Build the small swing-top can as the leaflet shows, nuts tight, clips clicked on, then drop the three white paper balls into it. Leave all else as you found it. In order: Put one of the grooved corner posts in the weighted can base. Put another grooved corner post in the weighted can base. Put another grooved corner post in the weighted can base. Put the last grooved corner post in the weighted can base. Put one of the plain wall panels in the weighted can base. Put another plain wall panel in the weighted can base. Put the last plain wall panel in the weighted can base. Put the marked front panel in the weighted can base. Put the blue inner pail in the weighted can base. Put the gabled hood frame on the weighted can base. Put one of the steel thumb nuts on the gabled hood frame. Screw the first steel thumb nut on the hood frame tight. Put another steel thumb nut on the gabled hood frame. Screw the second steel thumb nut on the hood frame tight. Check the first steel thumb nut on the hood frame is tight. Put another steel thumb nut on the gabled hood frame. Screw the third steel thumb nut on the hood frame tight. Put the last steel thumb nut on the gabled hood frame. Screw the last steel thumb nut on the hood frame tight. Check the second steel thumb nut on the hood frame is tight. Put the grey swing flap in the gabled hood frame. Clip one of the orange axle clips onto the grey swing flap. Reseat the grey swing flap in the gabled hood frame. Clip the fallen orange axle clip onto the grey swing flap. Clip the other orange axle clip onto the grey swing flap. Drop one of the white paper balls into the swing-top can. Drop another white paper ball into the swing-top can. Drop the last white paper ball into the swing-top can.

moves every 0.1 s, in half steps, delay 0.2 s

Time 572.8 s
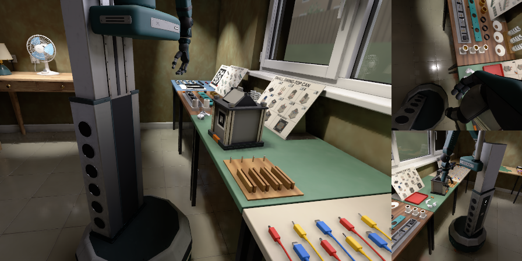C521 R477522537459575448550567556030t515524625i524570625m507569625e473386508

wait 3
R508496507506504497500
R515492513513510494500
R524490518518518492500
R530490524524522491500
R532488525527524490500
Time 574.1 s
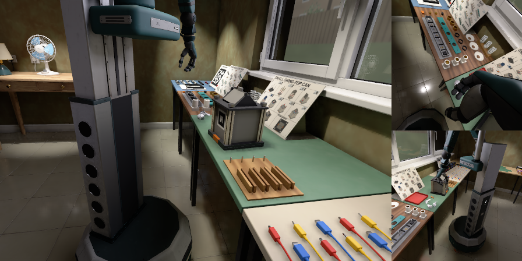C521 R487519547458589483570544556030t515524625i524570625m507569625e475381502

R533490526529522494500
R533490526531520495500
R533492526532520493500
R533492526533520496500
R532492528533520496500
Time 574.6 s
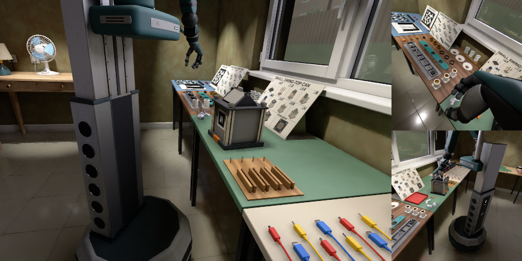C521 R495517556463592513582526550030t515524625i524570625m507569625e477381501

R532492528533518496500
R532492528533516496500
R532494528534516497500
R534494529534516497500
R533494526533514498500
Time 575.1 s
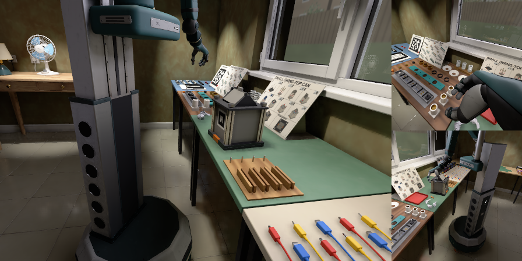C521 R504514565473585546591508540030t515524625i524570625m507569625e482386504

R526496522529512498500
R520498516522508499500
R511498509
hold
hold
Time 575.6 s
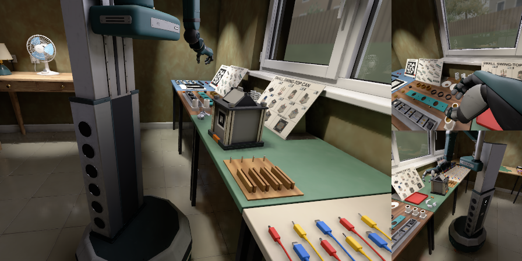C521 R513512573481568571596496529030t515524625i524570625m507569625e486394509

hold
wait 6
B499500500
B498500500
B497500500
hold
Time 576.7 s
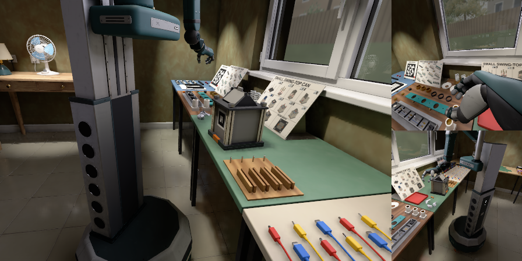C521 R514512574482566573596495528030t515524625i524570625m507569625e486395509

B498500500
R501500498 B497500500
B496500500
B496500500
B496500500
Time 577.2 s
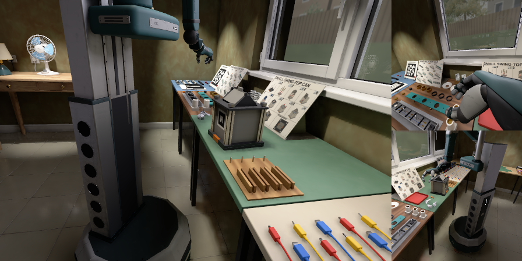C521 R513512574482566573596496528030t515524625i524570625m507569625e485395510

B496500500
B496500500
B495500500
B495500500
B495500500
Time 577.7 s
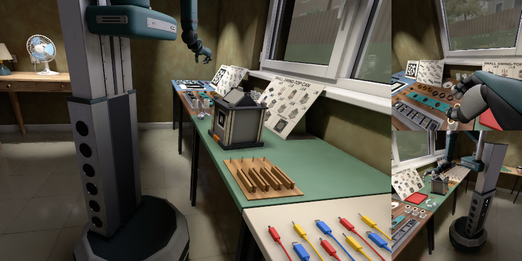C521 R510512575482566573596495527030t515524625i524570625m507569625e483395510

B494500501
B494500501
B494500501
B494500501
B494500501
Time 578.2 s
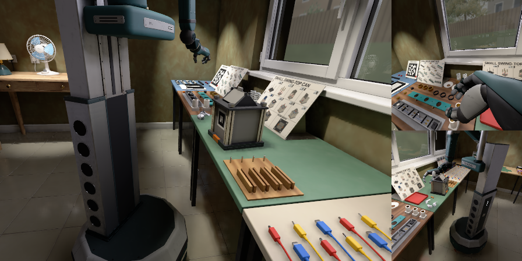C521 R508512576482566573596495527030t515524625i524570625m507569625e481395511

B494500501
B494500501
B494500501
B494500502
B494500501
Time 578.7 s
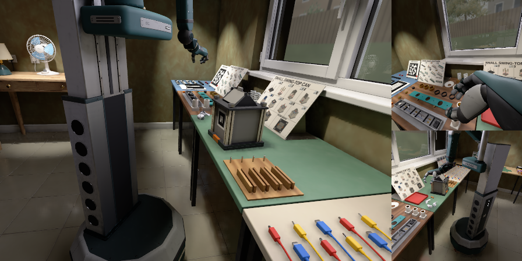C521 R505512577483566573596495527030t515524625i524570625m507569625e478395512

B495500501
B495500500
B496500500
B496500499
B496500499
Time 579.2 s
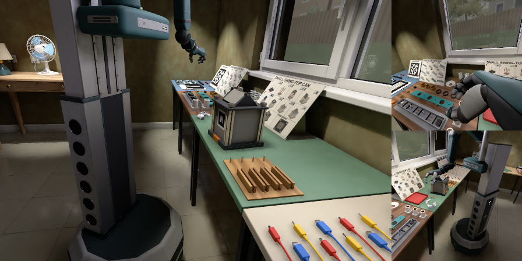C521 R502512578482566573596495528030t515524625i524570625m507569625e475395513

B496500499
B497500499
B498500499
B498500499
B498500499
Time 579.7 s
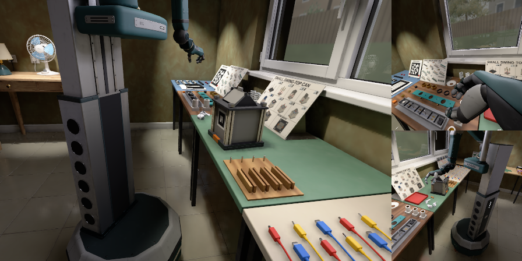C521 R500512579482566573596495528030t515524625i524570625m507569625e473395514

B498500500
B498500500
hold
B499500500
hold
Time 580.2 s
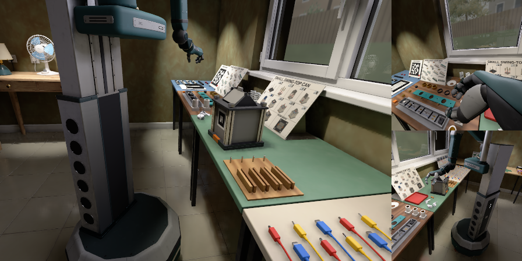C521 R499512579482566573596495527030t515524625i524570625m507569625e472395515

hold
B498500500
B492500500
B485500500
B477500500
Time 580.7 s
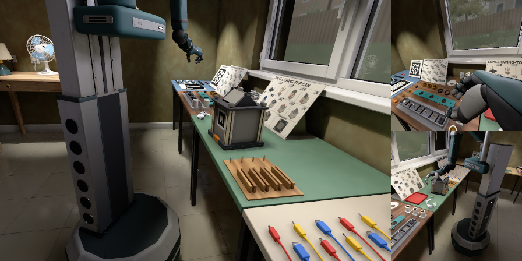C521 R498512579482566573596495528030t515524625i524570625m507569625e471395515

B468500500
B461500501
B455500500
B450500499
B444500499
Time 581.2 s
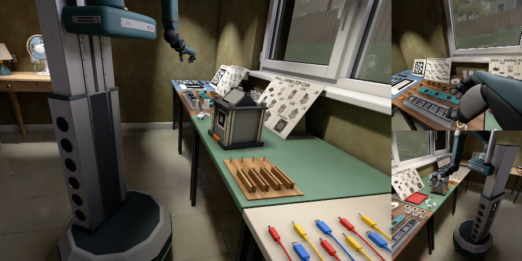C521 R485512584482566573596496528030t515524625i524570625m507569625e458395520

B439500499
B435500499
B432500500
B430500500
B430500500
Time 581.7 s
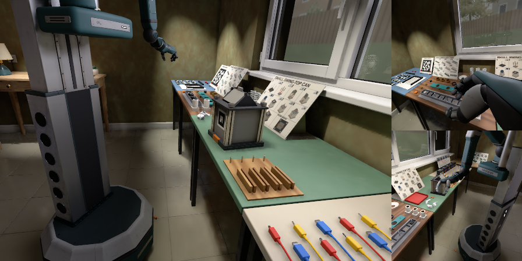C521 R456512595482566573596495527030t515524625i524570625m507569625e428395531

B429500500
B430500500
B432500499
B435500499
B439500500
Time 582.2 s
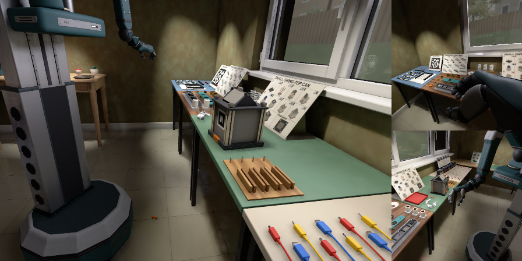C521 R420512609482566573596495527030t515524625i524570625m507569625e392395544

B443500500
B448500500
B454500500
B461500500
B469500500
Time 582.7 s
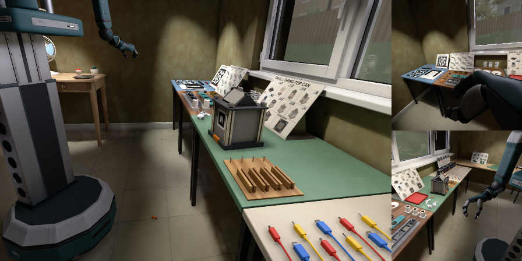C521 R389512620483566573596495527030t515524625i524570625m507569625e362395556

B476500500
B484500500
B492500500
hold
hold
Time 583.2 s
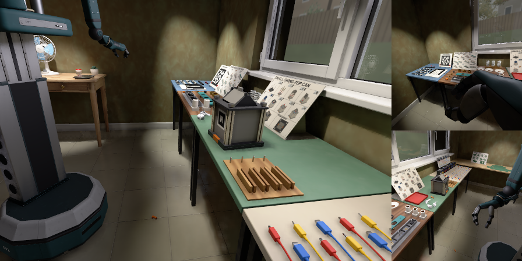C521 R374512626483566573596495527030t515524625i524570625m507569625e347395561

hold
hold
R508512486500506504500
R518526469498512511500
R526538455499518518500
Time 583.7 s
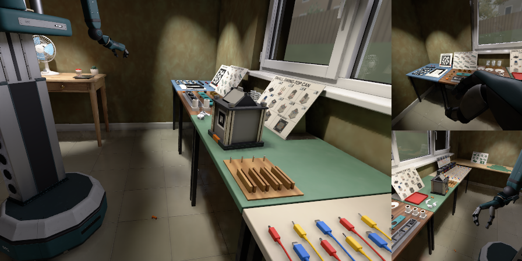C521 R374512626483566573596495527030t515524625i524570625m507569625e347395561

R529546445498522520500
R532550440498524520500
R535550439500526521500
R535550439500526521500
R534548441498526520500
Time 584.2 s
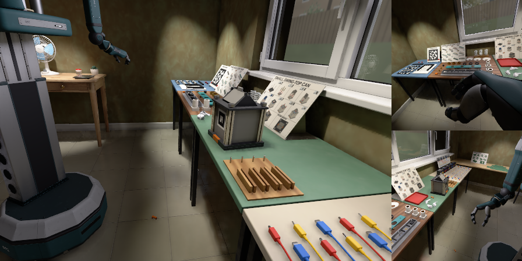C521 R381522614485565575599511511030t515524625i524570625m507569625e354400561

R533548443498526520500
R534548441500526521500
R534548441501528519500
R533546443501526519500
R532546445499526518500
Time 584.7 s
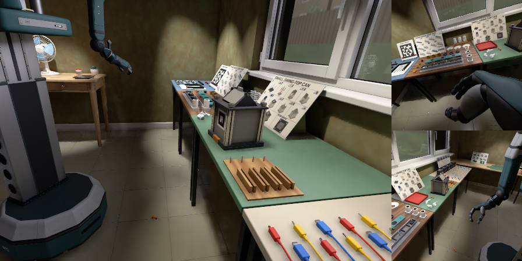C521 R390536599491562578594530486030t515524625i524570625m507569625e364409558

R530544444500526516500
R525536452502522513500
R519524467501516510500
R511512481499508506500
hold
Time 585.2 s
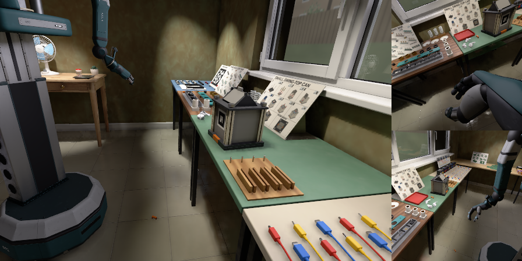C521 R398548585501561579583544465030t515524625i524570625m507569625e373417553

R502500497
hold
hold
R500500500
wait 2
R513508482501506498500
R529520461502512497500
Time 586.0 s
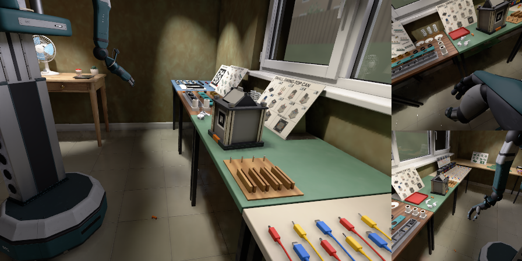C521 R399549582502561579580546462030t515524625i524570625m507569625e374418552

R545530443503518495500
R555536428504522493500
R558540420504524493500
R557540417504524493500
R556540415504524493500
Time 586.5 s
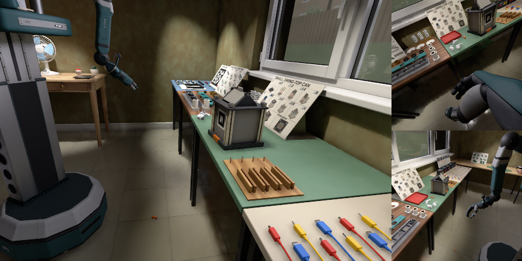C521 R408555571514559579577545454030t515524625i524570625m507569625e382426545

R553540413502524492500
R549540411502524492500
R546540409502524492500
R541538406502524492500
R537540404501524491500
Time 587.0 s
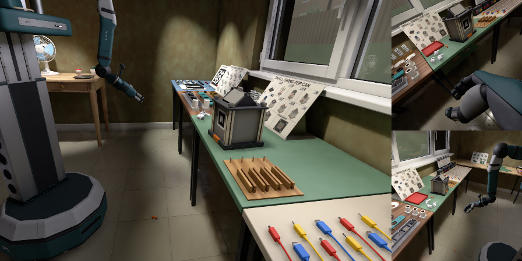C521 R422565552533555577569542441030t515524625i524570625m507569625e391440529

R534540402501524491500
R529538401500524493500
R525538401500524493500
R520540398500524493500
R515540398500524493500
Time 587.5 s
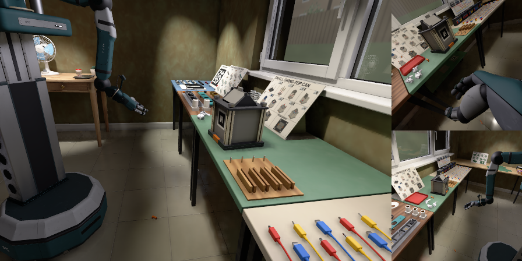C521 R434577524554550567556538426030t515524625i524570625m507569625e395454511

R511538398500524493500
R506538397498524492500
R502538397498522492500
R499538398498522492500
R497538397500524493500
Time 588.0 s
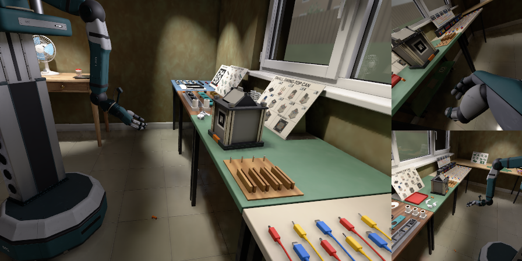C521 R439587497571546554542535416030t515524625i524570625m507569625e392468493

R494538395499524495500
R494536399497522494500
R494530418497518494500
R495522441498512496500
R497510466
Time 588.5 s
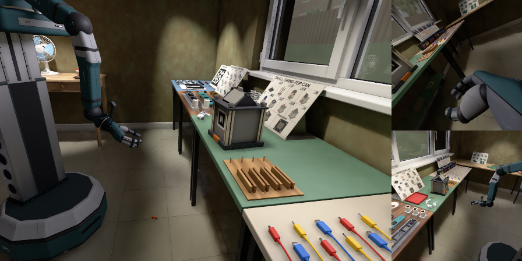C521 R439598470583541538526531409030t515524625i524570625m507569625e383482478

R497502485
R499500495500502500500
hold
R498500499
hold
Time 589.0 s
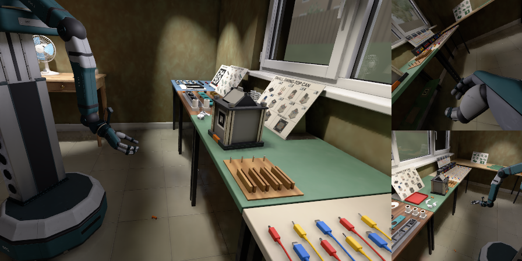C521 R438601462586540532521530407030t515524625i524570625m507569625e380486475

hold
hold
R495490520500496504500
R490478545502490508500
R487466566502486513500
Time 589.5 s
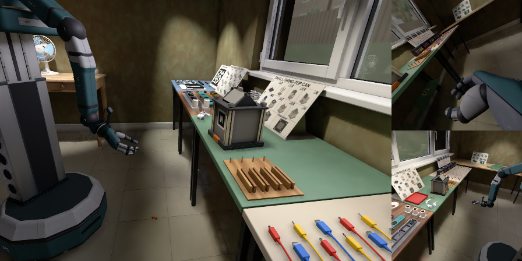C521 R438601462586540532521530407030t515524625i524570625m507569625e380486475

R484458583503482515500
R482454591503480515500
R480454595502478517500
R482456596502478517500
R482456596502476517500
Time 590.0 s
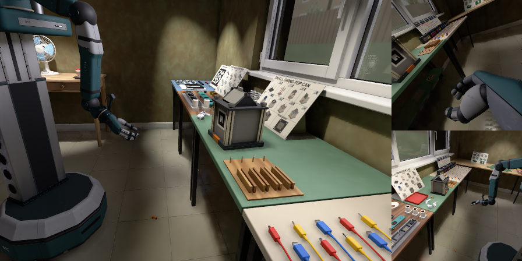C521 R433590482574550545531535411030t515524625i524570625m507569625e389471482

R479454596500476516500
R477452595500476516500
R474454593499476518500
R469452593498474520500
R464452590498474520500
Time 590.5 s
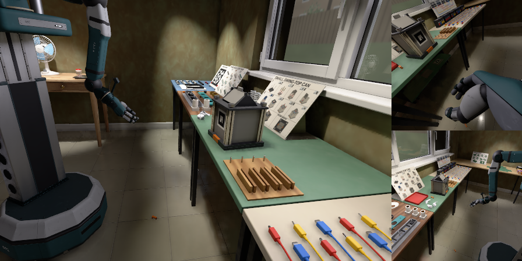C521 R427580504556559558541540418030t515524625i524570625m507569625e396452497

R461452588497476517500
R455450585497474517500
R450450582496474519500
R448450578495474520500
R443450578493474519500
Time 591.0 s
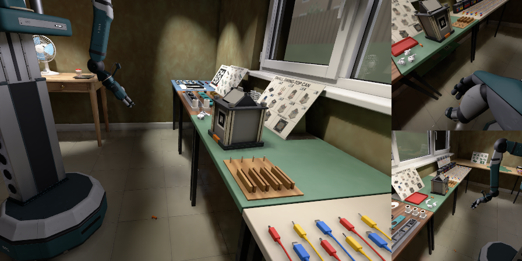C521 R414565529529569566553547429030t515524625i524570625m507569625e394432515

R441450574494474518500
R437450572492472518500
R433448568492472518500
R431446564492472518500
R428446560490472517500
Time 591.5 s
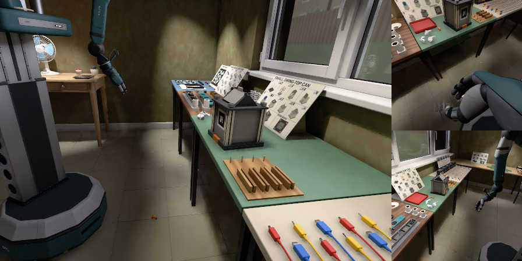C521 R399554546503575566560551438030t515524625i524570625m507569625e385413530

R426446556489472519500
R424446551487472518500
R422444547487470518500
R419444543486470517500
R418444538486470517500
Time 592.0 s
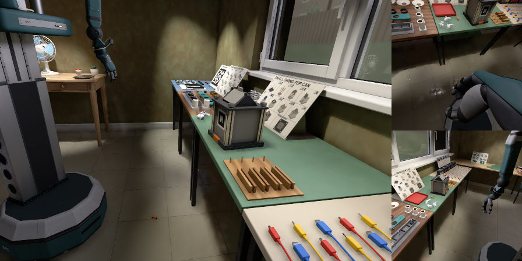C521 R377538560472580553566556450030t515524625i524570625m507569625e368394541

R418446534485470514500
R417446531485470514500
R419448527483470513500
R425450526484470512500
R441460521488474509500
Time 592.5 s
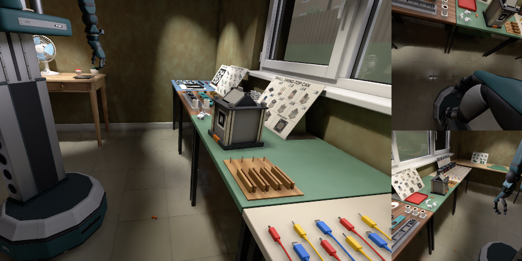C521 R355523568449580532570560461030t515524625i524570625m507569625e348379544

R461472515490482506500
R483484506494490503500
hold
R503500499
R503500499500500500500
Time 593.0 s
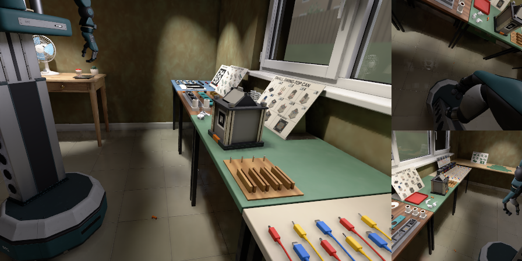C521 R342515571440579515572561467030t515524625i524570625m507569625e336373543

hold
R500500500
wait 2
Rt500499500i500502500
Rt500491501i499511502m499493496
Rt500479502i497523502m498478478
Rt500470500i495530499m499476461
Rt500471497i492525496m500484460
Rm501496473
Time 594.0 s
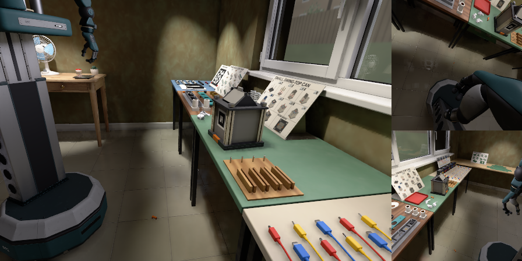C521 R343515571440579515572561467035t515520625i524576627m506565623e336373543

Rm501498489
Rm500499494
Rm500499496
hold
hold
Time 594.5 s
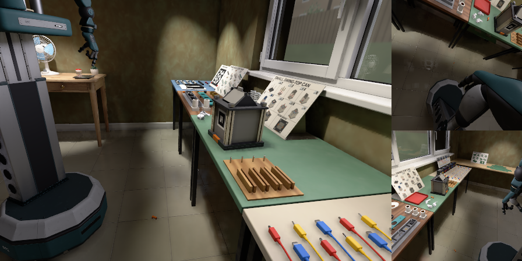C521 R343515571440579515572561467071t515488623i515605624m506544578e336373543

hold
R521510496504502498500t500517502i500482502
R545524494510506494500
R568536491514508492500t500515501i500484501
R582542490516506488500t500510500i500489500
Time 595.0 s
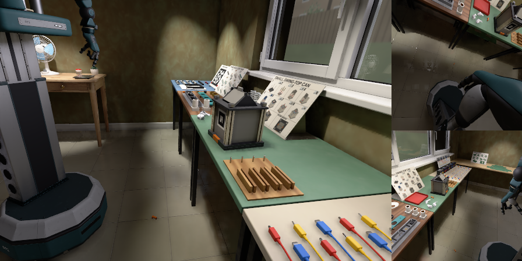C521 R346517571441579517572561468060t515495624i515596625m506543575e337374543

R588544488515506486500t500511500i500489500
R590546488516506484500t500503500i500499500
R591548486514504483500t500506500i500496500m500500499
R592548481513502482500t500502500i500496500
R590546476512502479500i500495500
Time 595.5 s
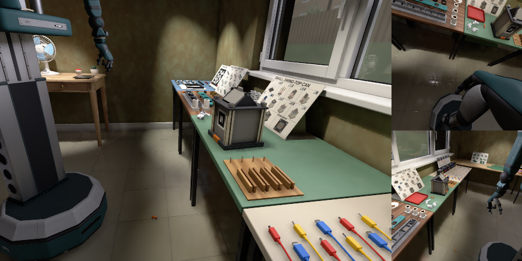C521 R366527569451582530577557471035t515511625i515580626m506543575e354383544

R589544470510502478500t500503500
R587544465508504479500t500504500
R588544461508504479500
R584544454506504478500t500504499i500494499
R583544449504504477500t500501500i500499500
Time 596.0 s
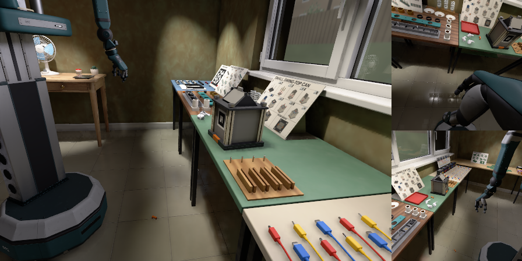C521 R390540564466586539585546474030t515515625i515577626m506543574e370396540

R581542443501504478500
R577540438500504479500
R574540436499504478500
R573540434499504478500
R573540434497506477500
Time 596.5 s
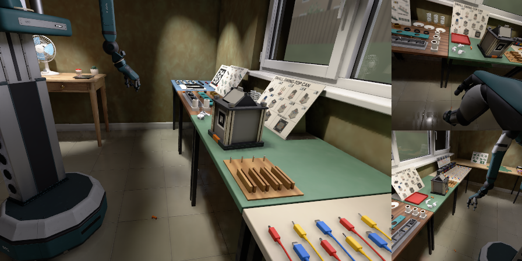C521 R413552551484589542592529472027t515517625i515576626m506543574e384410530

R573540434496504479500
R573538434494504478500
R569538436493502480500
R556532447494502483500
R541522461495502488500
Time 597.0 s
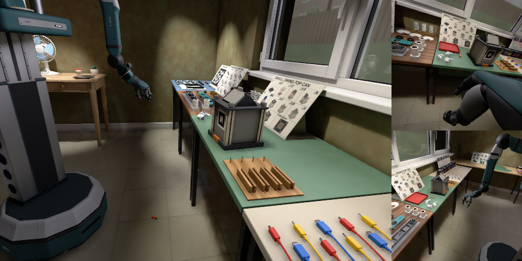C521 R435564533505592539594508468028t515517625i515576626m506543574e393425517

R522510478
R508502491499500497500
hold
hold
hold
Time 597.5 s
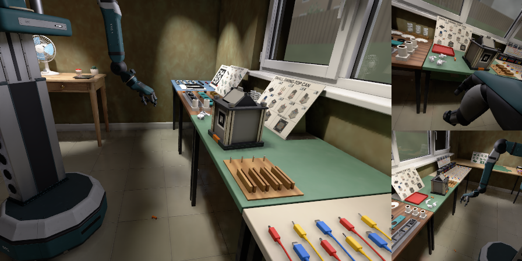C521 R443568526512593536594501467028t515517625i515576626m506543574e395433512

R500504500
R500510500e500510500
R500516500e500516500
R498522499e500522500
R500528500e500528500
R500534500e500534500
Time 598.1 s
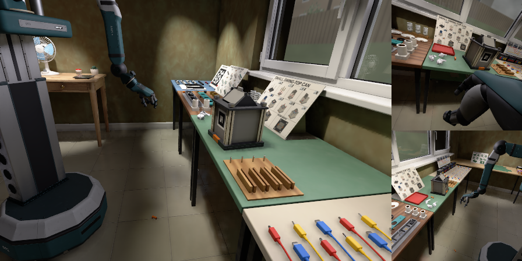C521 R443571526512593536594500467028t515517625i515576626m506543574e395435512

R500540500e500540500
R500546500e500546500
R498550499e500550500
R498550499e500550500
R500546500e500546500
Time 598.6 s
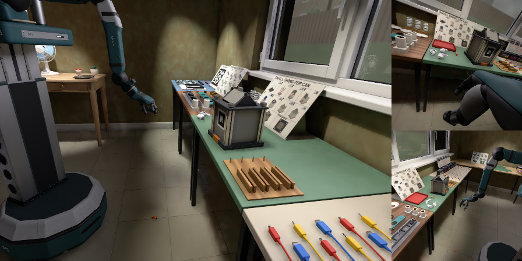C521 R443582526512593536594500467028t515517625i515576626m506543574e395446512

R500544500e500544500
R501540498e500542500
R501540498e500542500
R500540500e500542500
R500542500e500544500
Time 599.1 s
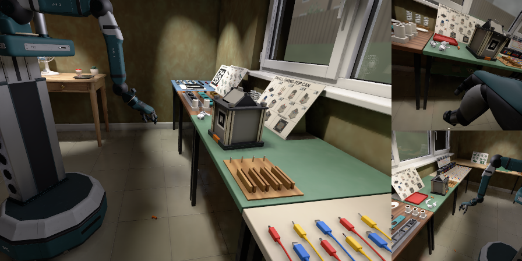C521 R443593526512593536594500467028t515517625i515576626m506543574e395459512

R500544500e500544500
R500542500e500542500
R500538500e500538500
R500536500e500538500
R500538500e500538500
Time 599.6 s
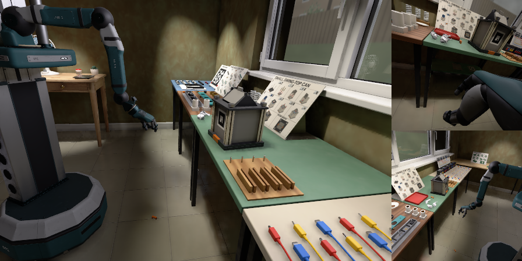C521 R443606526512593536594500467028t515517625i515576626m506543574e395470512

R500538500e500540500
R500538500e500540500
R501538498e500540500
R501540498e500540500
R500540500e500540500
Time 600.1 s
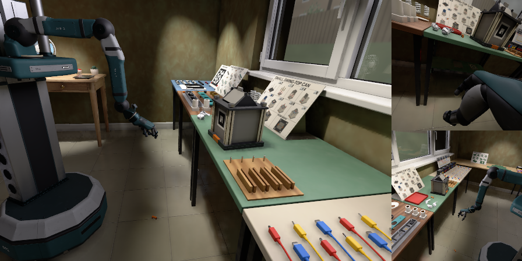C521 R443617526512593536594500467028t515517625i515576626m506543574e395481512

R498538499e500540500
R498538499e500538500
R500538500e500538500
R500538500e500540500
R500538500e500538500
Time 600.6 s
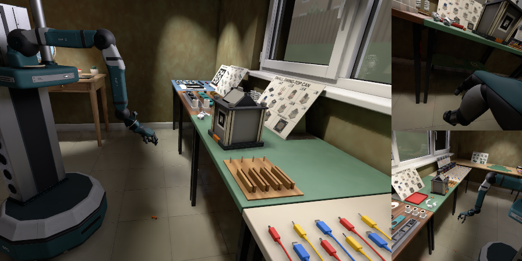C521 R443627526512593536594500467028t515517625i515576626m506543574e395492512

R500536500e500538500
R500536500e500538500
R500540500e500540500
R500542500e500542500
R500542500e500542500
